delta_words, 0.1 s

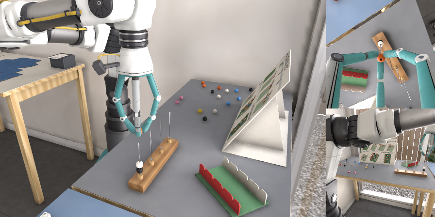R -61 312 541, 0 100 0, -9 0 100, 13, tips 0 -11 199, 11 7 199, -12 7 199. Base. Camera 1283, 0 43 91, 100 0 0

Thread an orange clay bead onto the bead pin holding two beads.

R down 3 near 1 tipaway 0 close 12t500508497i487494495m514492494 B500500500
